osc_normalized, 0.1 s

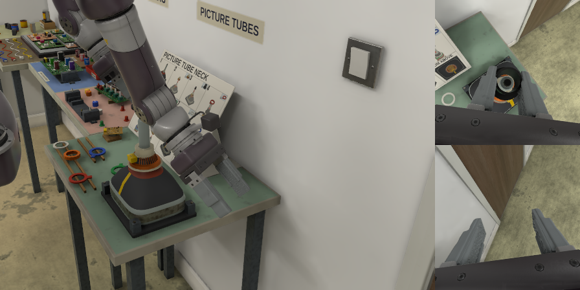R 445 -360 229, 35 -66 -67, -88 -47 0, 69. L 438 4 302, 43 -47 -77, -73 -69 1, 32. Base. Camera 33 -895 690, 51 73 -46, 83 -56 3

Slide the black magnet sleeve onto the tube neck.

[0.000, 0.000, 0.000, 0.000, 0.000, 0.000, -0.46, -0.003, -0.016, -0.021, 0.000, 0.000, 0.000, 1.00, 0.000, 0.000, 0.000]
